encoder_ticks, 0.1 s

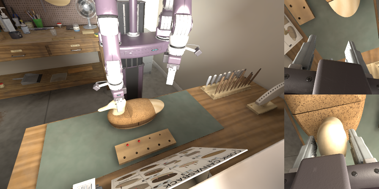R joints 10 17 60 87 1 15 -100, 378 -245 144, 2 0 -100, 100 -2 2, 64. L joints -26 40 -7 102 0 46 -100, 453 -3 310, 0 1 -100, -80 60 0, 59. Torso joints 860. Base. Camera 869 -335 644, -69 32 -65, 39 92 4
2164,2239,2728,3040,2058,2221,911,64,1750,2505,1965,3203,2043,2567,907,59,860,0,0,2048

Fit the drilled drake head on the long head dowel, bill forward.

2163,2239,2729,3040,2058,2220,911,66,1750,2505,1964,3204,2043,2567,907,59,860,0,0,2048
